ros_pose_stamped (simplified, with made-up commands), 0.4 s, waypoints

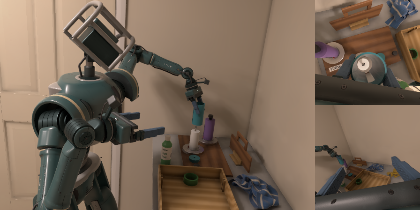R 335 -203 1269, 56 83 -7, 83 -56 -1, 110. L 364 572 1059, 46 -9 -88, -19 -98 0, 56. Base. Camera 602 -992 1619, -28 90 -33, 95 32 7
right_pose: {position: {x: 0.3351, y: -0.2025, z: 1.2691}, orientation: {x: -0.648, y: -0.339, z: -0.600, w: 0.324}}
right_gripper: {position: 0.1100}
left_pose: {position: {x: 0.3643, y: 0.5718, z: 1.0586}, orientation: {x: 0.965, y: -0.093, z: 0.242, w: 0.025}}
left_gripper: {position: 0.0562}
base: {forward: 0.0000, left: 0.0000, turn_left: 0.000}

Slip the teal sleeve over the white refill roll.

right_pose: {position: {x: 0.3358, y: -0.2027, z: 1.2688}, orientation: {x: -0.648, y: -0.339, z: -0.600, w: 0.324}}
left_pose: {position: {x: 0.3604, y: 0.5728, z: 0.9597}, orientation: {x: 0.965, y: -0.100, z: 0.241, w: 0.026}}
left_gripper: {position: 0.0533}
base: {forward: -0.0001, left: 0.0000, turn_left: 0.000}
